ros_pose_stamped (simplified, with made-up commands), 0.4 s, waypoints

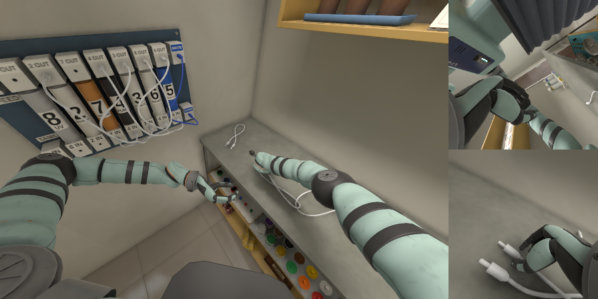R 637 -114 868, 27 19 -94, 56 -83 0, 12, tips 13 22 104, 13 57 105, 5 37 62. L 350 35 1070, 42 -89 -16, 87 44 -21, 25, tips 13 -21 104, 18 -59 105, 3 -58 105. Base. Head 10 42. Camera 91 15 1498, 71 13 -69, 17 -99 0
right_pose: {position: {x: 0.6368, y: -0.1142, z: 0.8675}, orientation: {x: -0.943, y: -0.288, z: -0.160, w: 0.051}}
right_gripper: {position: 0.0123}
right_thumb: {thumb_x: 0.0125, thumb_y: 0.0222, thumb_z: 0.1039}
right_index: {index_x: 0.0128, index_y: 0.0574, index_z: 0.1050}
right_middle: {middle_x: 0.0053, middle_y: 0.0369, middle_z: 0.0618}
left_pose: {position: {x: 0.3503, y: 0.0352, z: 1.0703}, orientation: {x: 0.338, y: 0.681, z: -0.404, w: 0.508}}
left_gripper: {position: 0.0253}
left_thumb: {thumb_x: 0.0131, thumb_y: -0.0206, thumb_z: 0.1042}
left_index: {index_x: 0.0182, index_y: -0.0587, index_z: 0.1049}
left_middle: {middle_x: 0.0034, middle_y: -0.0582, middle_z: 0.1051}
base: {forward: 0.0000, left: 0.0000, turn_left: 0.000}
head: {pan: 0.173, tilt: 0.732}

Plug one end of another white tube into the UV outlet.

right_pose: {position: {x: 0.6369, y: -0.1130, z: 0.8599}, orientation: {x: -0.943, y: -0.287, z: -0.163, w: 0.053}}
right_gripper: {position: 0.0109}
right_thumb: {thumb_x: 0.0124, thumb_y: 0.0223, thumb_z: 0.1040}
right_index: {index_x: 0.0128, index_y: 0.0553, index_z: 0.1050}
right_middle: {middle_x: 0.0052, middle_y: 0.0370, middle_z: 0.0618}
left_pose: {position: {x: 0.3501, y: 0.0356, z: 1.0703}, orientation: {x: 0.339, y: 0.681, z: -0.401, w: 0.511}}
left_gripper: {position: 0.0254}
left_thumb: {thumb_x: 0.0126, thumb_y: -0.0206, thumb_z: 0.1042}
left_index: {index_x: 0.0182, index_y: -0.0579, index_z: 0.1050}
left_middle: {middle_x: 0.0034, middle_y: -0.0578, middle_z: 0.1052}
head: {pan: 0.182, tilt: 0.729}
